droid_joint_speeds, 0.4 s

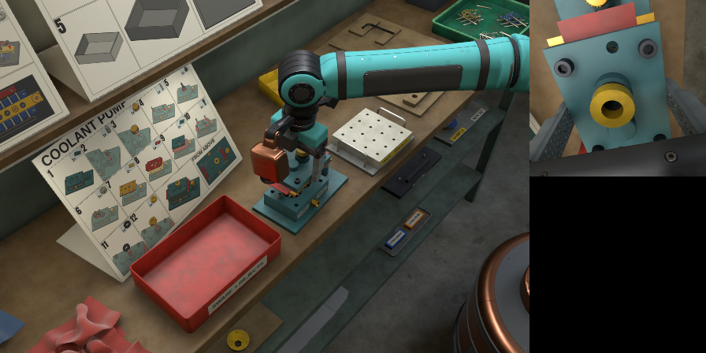R joints -24 17 79 0 84 -53, 762 315 111, 0 0 -100, -97 22 0, 88. Camera 455 1112 961, 30 -63 -72, -90 -43 -1

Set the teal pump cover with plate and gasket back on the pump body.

[0.00, 0.00, 0.05, 0.00, -0.04, 0.00, 0.29]
